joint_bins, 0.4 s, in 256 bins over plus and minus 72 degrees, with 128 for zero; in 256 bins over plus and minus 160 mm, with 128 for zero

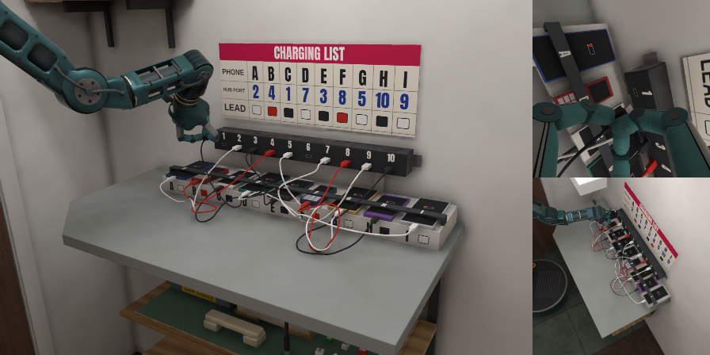R joints -7 37 64 36 -102 19, 642 181 170, 55 41 -73, 83 -39 40, 7, tips 0 -17 137, -1 -1 130, -15 9 137. Torso joints 815. Base. Camera 146 -1018 491, 46 82 -33, 87 -50 -3

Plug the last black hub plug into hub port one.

124 137 111 131 147 148 0 128 130 126 125 126 125 131 126 124 128 128 128 128
